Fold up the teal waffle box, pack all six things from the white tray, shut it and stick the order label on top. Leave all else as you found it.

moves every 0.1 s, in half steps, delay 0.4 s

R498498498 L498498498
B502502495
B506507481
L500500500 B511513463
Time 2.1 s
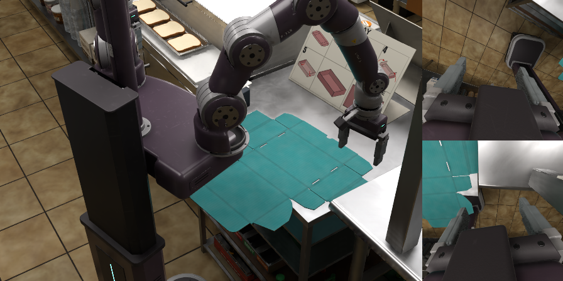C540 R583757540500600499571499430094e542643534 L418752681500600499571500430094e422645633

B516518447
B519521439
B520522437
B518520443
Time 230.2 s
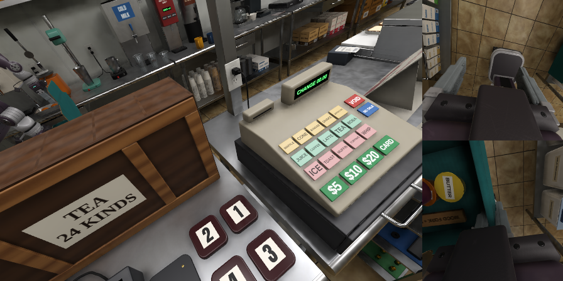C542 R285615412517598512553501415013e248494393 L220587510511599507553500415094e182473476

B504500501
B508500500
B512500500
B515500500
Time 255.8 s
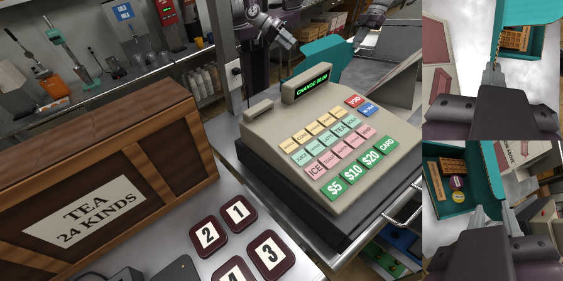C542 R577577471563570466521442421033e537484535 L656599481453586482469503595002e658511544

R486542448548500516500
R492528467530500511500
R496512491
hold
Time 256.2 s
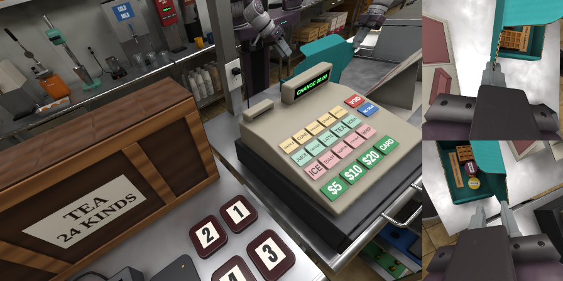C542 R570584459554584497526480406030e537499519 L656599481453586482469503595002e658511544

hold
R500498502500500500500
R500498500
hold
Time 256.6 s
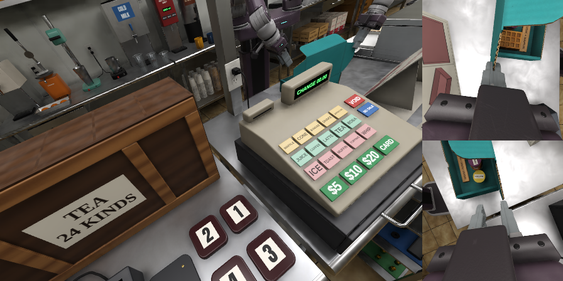C542 R569588454550586509527495404030e538510513 L656599481453586482469503595002e658511544

R502500500 L497502505500500500506
R518522489496494499500
R536544475489490498500
R539552479491492498500
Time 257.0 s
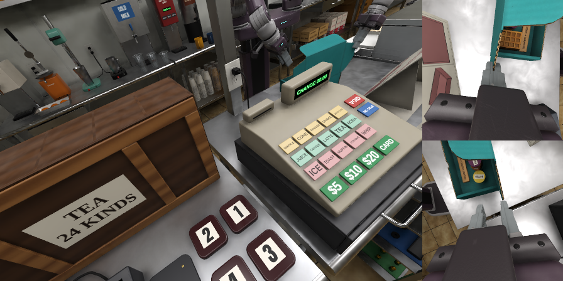C542 R569588454550586509527495404030e538511513 L656599481453586482469503595002e658511544

R529542493495496497496
R514524501498500498500
R505508505498504500496
R499500504500506500500
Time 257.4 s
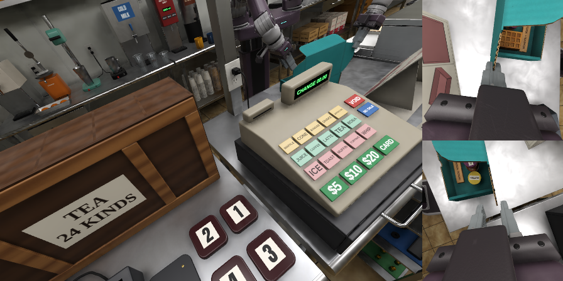C542 R574594451550586508531491405030e540517510 L656599482453586481468504595002e658510545

R499498504500506498496
hold
R499498504500504500496 L497502505500498500500
R498498513500522498500 L488502512494470501500
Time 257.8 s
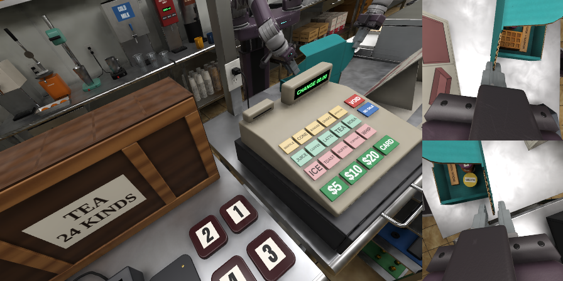C542 R577599450550586507530490405022e542521509 L656599481453586481468503595002e658510545

R496500523499544496496 L478504524488438500500
R496500533501564492500 L474504535488420502500
R499502537501576492497 L474504535491416506500
R503502536501576492500 L475504529495422507500
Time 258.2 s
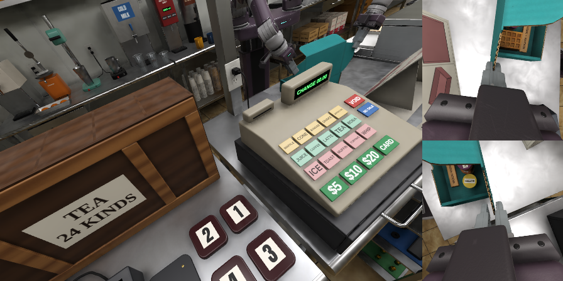C542 R577599451552585503522489403014e541517511 L655599482455586476460505592002e657507546

R506502531501570492497 L474504525497430507500
R507502527501564492500 L475504521497438505500
R506500523503558493500 L479502516497442505500
R508500519503552495500 L480502512497446507500
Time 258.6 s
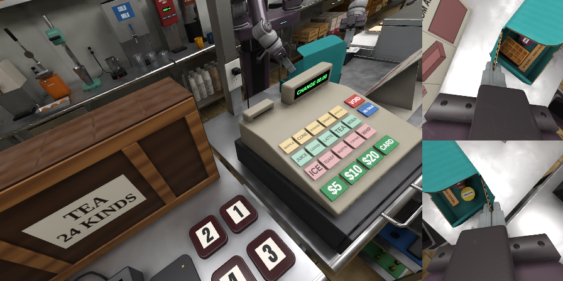C542 R577600457553582479478489403005e541504517 L650600487473582450420510559002e652496552

R511500514503548495500 L483502507497450507500
R510500512503546495506 L484500503497454507506
R512500510503542495500 L484500501497456507500
R512500508501540496500 L486500501497458507500
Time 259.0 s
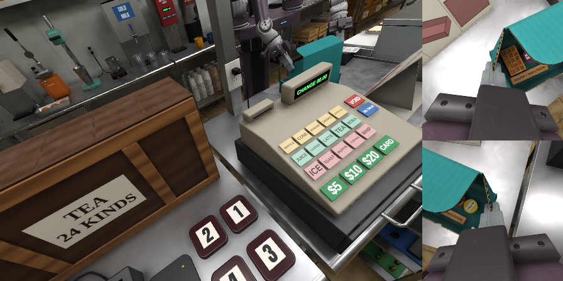C542 R579600463542579456435493425002e547497527 L644601491497580440401507515003e638494559

R512500508501538496500e521516537 L488500500497460505500
R510500508499536494500 L488502500495462505500
R510500508499532494500 L490502500494464503500
R508502511497530494500 L490502500492466503500
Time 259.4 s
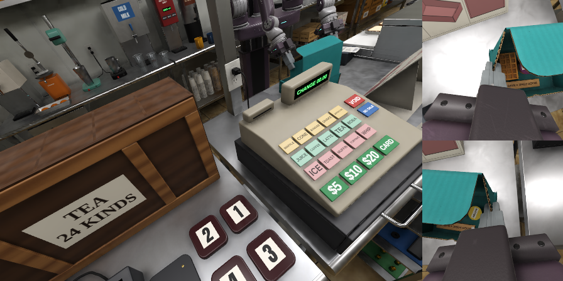C542 R582601465530578446415497448003e552498535 L640601491512579440401503485004e630496562

R506504509495530493500 L492504499490468502500
R500508512488522492500 L495508505486476499500
R495512515482512493500 L496512511481486495500
R487516519477502494500 L499516518476498490506
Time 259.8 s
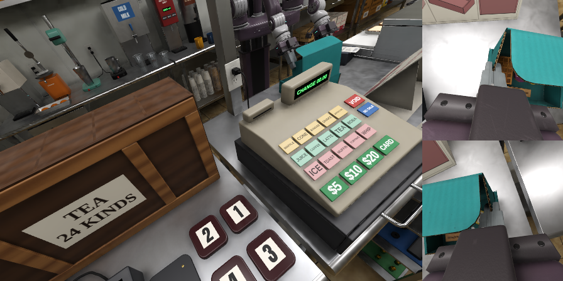C542 R585601467521577439405501469003e556500540 L637602491524577441408499462004e624496558

R483520519473494495500 L500520522473506487500
R481522518469486496500 L502522524472514483500
R481524516467482498500 L506522521474518480500
R483530517464488494500 L502528520468512481500
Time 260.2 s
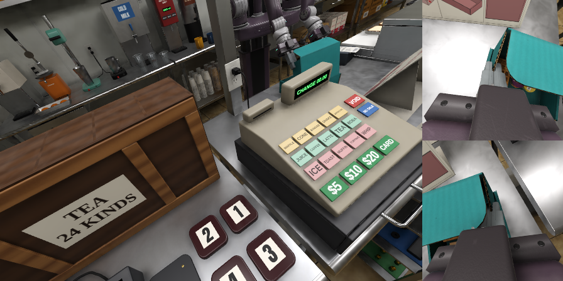C542 R585603470519569430403504477003e558502541 L635604493531570435411497454004e620499558

R485538519459498489500 L498536521461504485500
R487546519457504486500 L498544523454498484506
R489548516456504484500 L500546520454496484500
R490536512470504489500 L501532516468496490500
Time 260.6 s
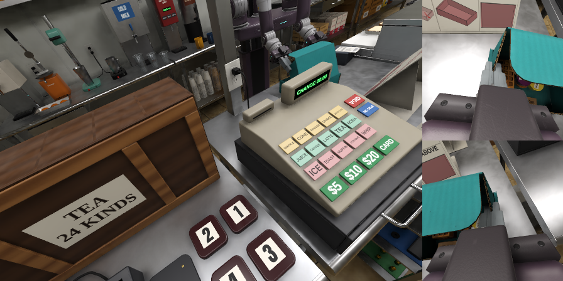C542 R582607474531550419407500464003e556511541 L635609497530551420406501465004e619510558

L504514511487498496506
R490508502
hold
hold
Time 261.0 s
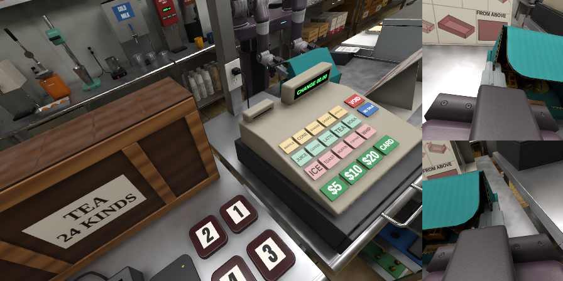C542 R581616478537517408407499463003e557538539 L633618501534518408406502466003e613538555

hold
R490506500502506502519
hold
R498500500502502500500
hold
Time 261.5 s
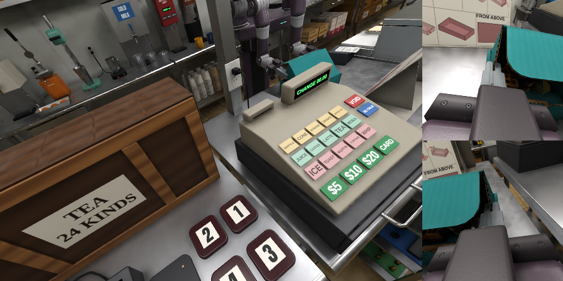C542 R581616478536516408407499463003e557539539 L633618501534517407406502466002e613539555

R496494513500500500500
R482486536498498502500
R473478552498492511504
R472474548495480525500
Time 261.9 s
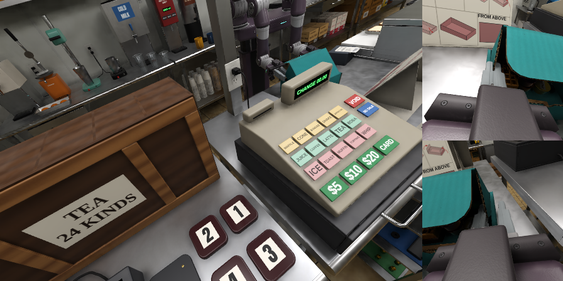C542 R580617478535517408406499465022e557539539 L634618502535517408406502465002e613539555

R474474535493468538508 L502500502
R481476530490458547500
R483476530489454551505
R483474530489452553500
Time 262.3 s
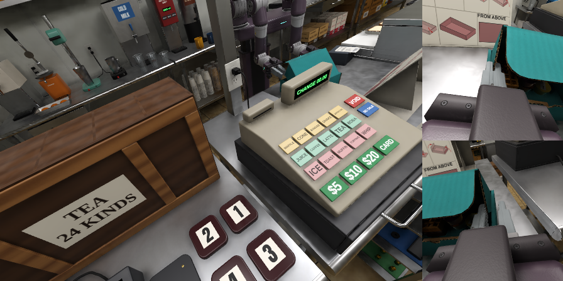C542 R576615485538519409408493460026e552534540 L634618502534518408406502466002e613539555

R485474529489452553506
R493472526489452553500
R510466523491452552508
R533458516491452552500
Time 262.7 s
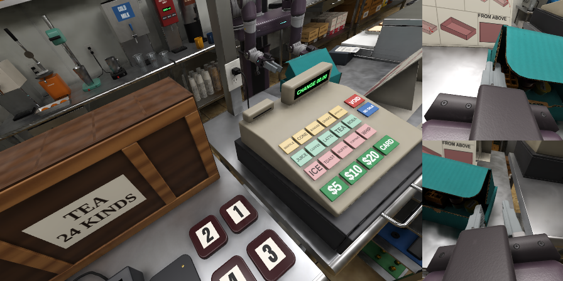C542 R572610491553527419427465441036e541526539 L634618502534517408406502465002e614540555

R553454513491452552509
R563452509495454552500
R567454502502460544505
R573462490512472534500
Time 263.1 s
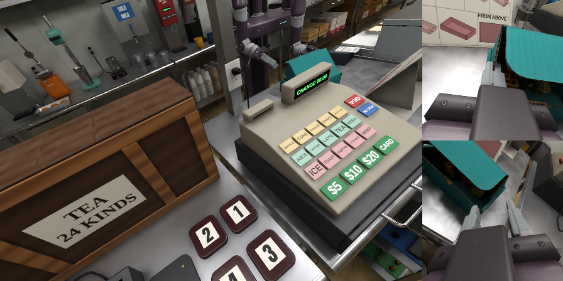C542 R571604497563547439475437426050e535506545 L634618502534517408406501465002e614540555

R578470482521484527504
R581474475528494521500
R567480477525500516500
R536490487514502508500
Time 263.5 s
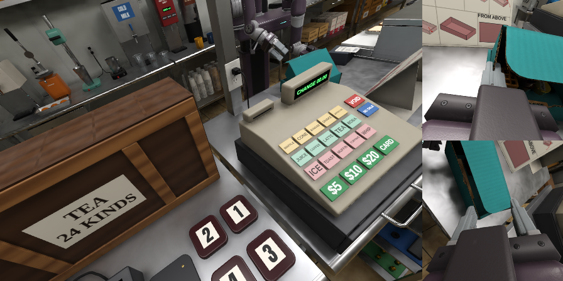C542 R583594497559568456519435426064e544491550 L634618502534517408406502465002e614539555

hold
hold
R498496502500500498500
R500498502
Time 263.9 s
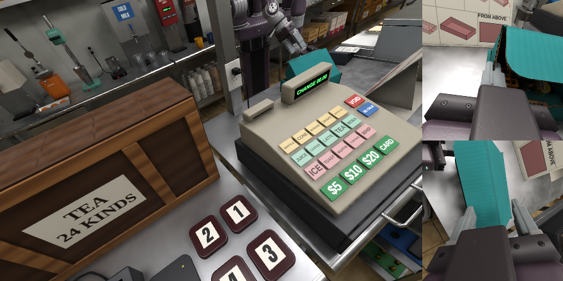C542 R598590492550582471530452417068e554485544 L634618502534517408406501465002e613539555

hold
hold
hold
hold
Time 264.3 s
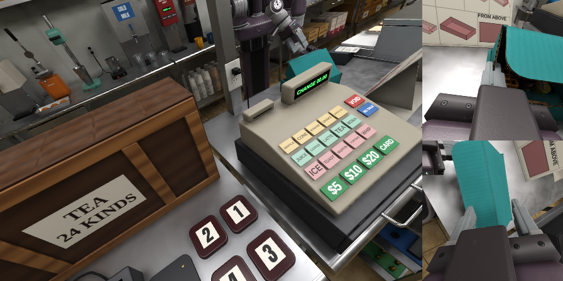C542 R599590492550582471530453417068e554485544 L634618502534517408406501465002e614539555

R502498502
hold
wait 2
R514522499500498500496e515518481
R526544497500498500488e527534471
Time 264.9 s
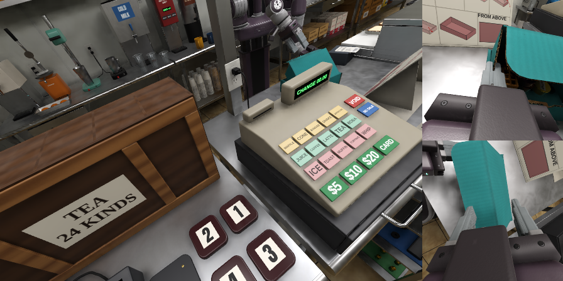C542 R599590492550582471530453417068e554485544 L634618502534517408406501465002e614539555

R520542500
R507528505500500500490
R501520504
R498522502 L500498502500498500520
R500516502
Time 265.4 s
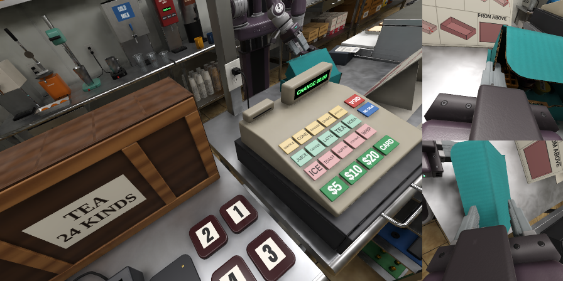C542 R602595491550582472531453417056e557488541 L634618502534517408406501465002e613539555

hold
hold
L499498506
L495490527500502500500
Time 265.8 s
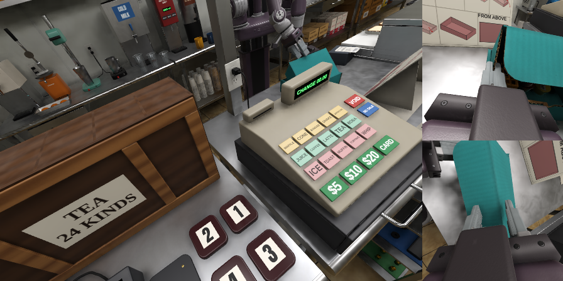C542 R603600492550582473531453417046e558493539 L634618502535517408406502465011e613540555

L492484546504508499497
L500480535511524494500
L516482509518540489496
L526484489526552487500
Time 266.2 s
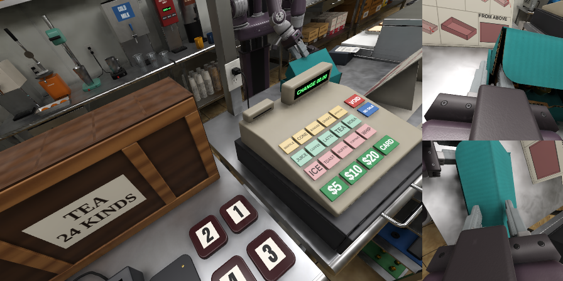C542 R603601492550582473531453417046e558493539 L634618502535517408406502465022e613539555

L531484482528560487497
L533480482530564484500
L534480486530566484497
L532480488530566484500
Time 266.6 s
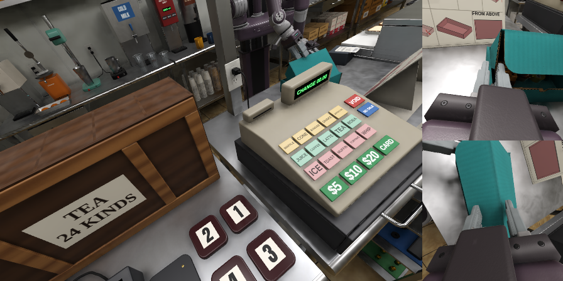C542 R602601492550582472531453417046e558493539 L635615508517526405402509485015e629529556

L535482491531566482500
L539484491531564482500
R498500500 L541484492531564482497
L541482492531564482500
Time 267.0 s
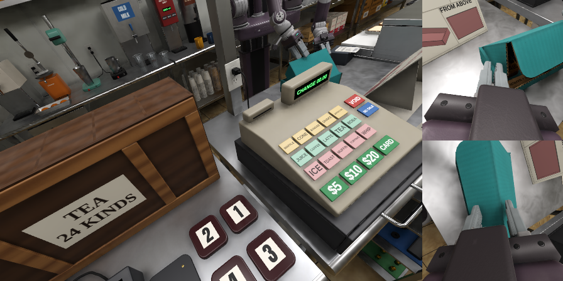C542 R603601492550582472531453417046e558493539 L641611504479546414407517532009e652515561

L541484488531562482497
L535496471528552485500
L525512447520538488500
L506532413511520492500
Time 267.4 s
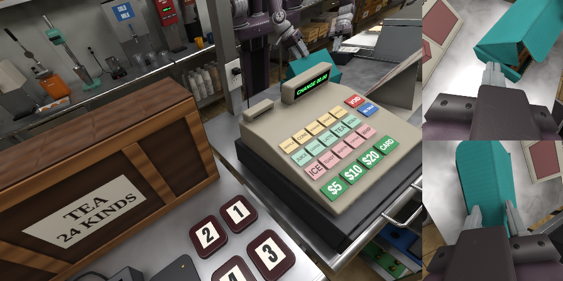C542 R603601492550582472531453417046e558493539 L649608502451566442434515573001e661507559

L492546390
L473554389500500498500
L458556404
L436554428
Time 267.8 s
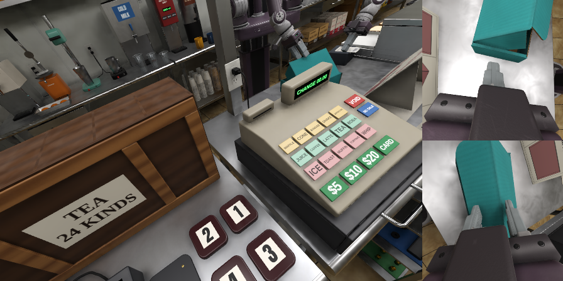C542 R603601492550582472531453417046e558493539 L655608495443577471461506592000e663512552

L418554450
L410554462
L413552467
L433540480498500500500
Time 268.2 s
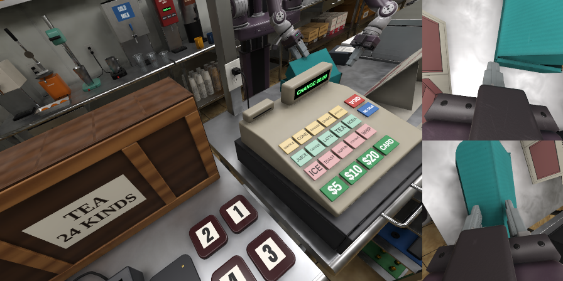C542 R603601492550582473531453417046e558493539 L650621472444579475464504593000e657539539

L456526494
L475516507
R500500500498500500497 L481516516
R502510498 L488514512
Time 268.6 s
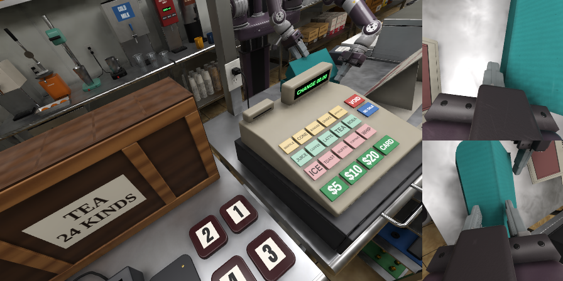C542 R603601492550582472531453417046e558493539 L632632464444579475464504593000e647552536

R503520493
R504524491
R504524491
R503528493
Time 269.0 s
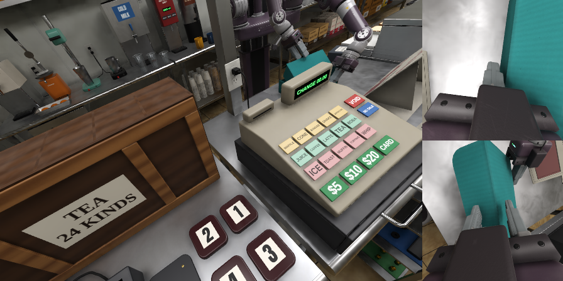C542 R602601492550582472531453417045e558493539 L628634465444579476465504594000e646551535

R501530496
R500526500500500498503
R498522502500500498505 L496504503
R498522502
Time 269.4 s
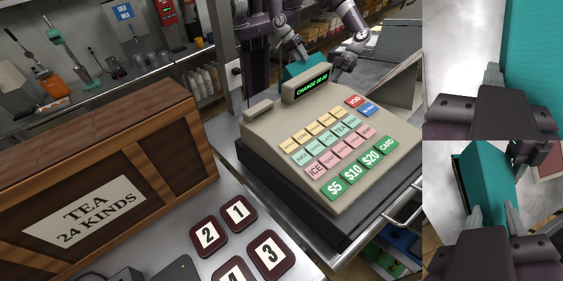C542 R603607490550582472531453417043e560499536 L628635465444579476465504594000e645551535

R499522504498500500503
R499524504
R499524504 L505496505
R498518502 L535476512
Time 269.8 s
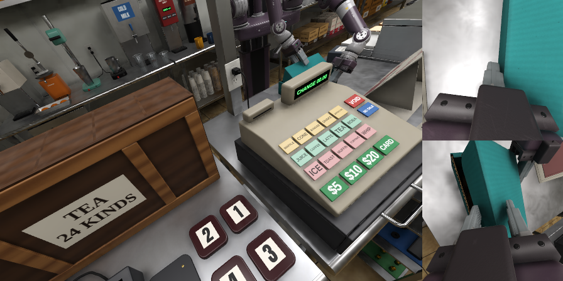C542 R603612490551582473531453417049e560503534 L627635465444579475464504593000e645551535

R498508502 L571452521
L590438526
L591438528
L584438535
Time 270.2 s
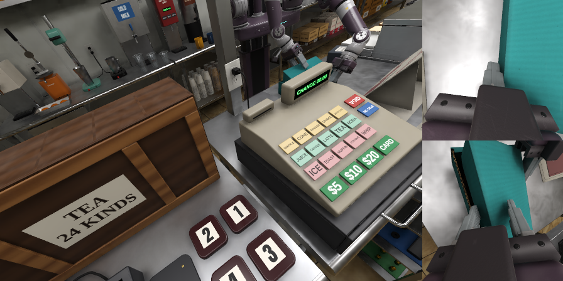C542 R603617491550582472531453417053e561507534 L628635465444579475464505593000e646551535

L573440552
L550444584
L527448615500500500500
L511454624495500497500
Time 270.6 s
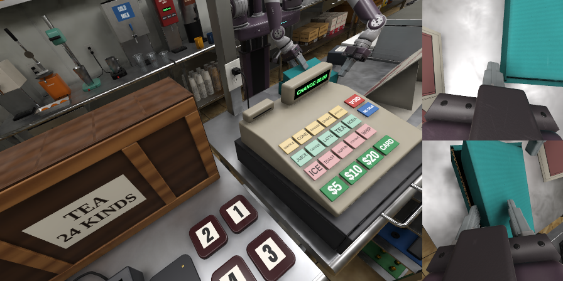C542 R603617491550582472531453418053e561507534 L646623471444579474464505593000e658537539

L501464616486500492514
L486480590469500485509
L472496568452500480514
L466506557445500476500
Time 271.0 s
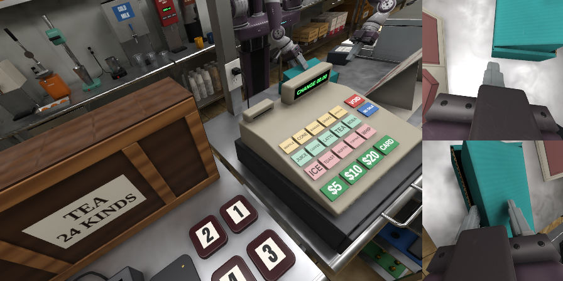C542 R603618491550582472531453418053e561507534 L656612489444578472463506593000e663515550

L467508555442500472506
L467506555440500472500
L467504553438498473506
L467504553438498473500
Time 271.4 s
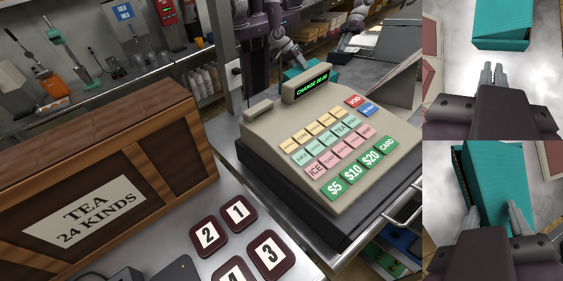C542 R603618491550582472531453418053e561507534 L653609505452575455464530588014e661505559

L469502551442498474500
L480500532462498483500
hold
hold
